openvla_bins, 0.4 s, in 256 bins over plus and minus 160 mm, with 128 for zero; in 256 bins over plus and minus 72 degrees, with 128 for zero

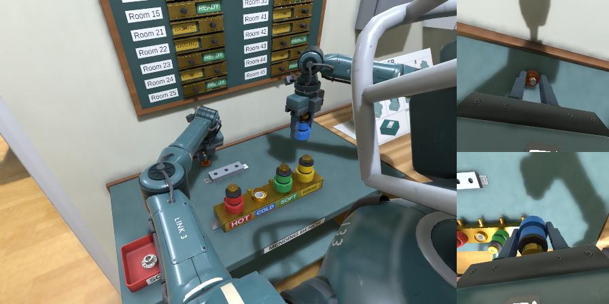R 224 -67 736, 6 81 58, 80 -38 46, 53. L -85 18 868, -10 56 82, 89 -31 32, 27. Base. Camera 552, -7 -80 -59

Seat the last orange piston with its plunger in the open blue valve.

128 128 128 128 128 128 105 128 133 133 128 128 128 5 128 128 128
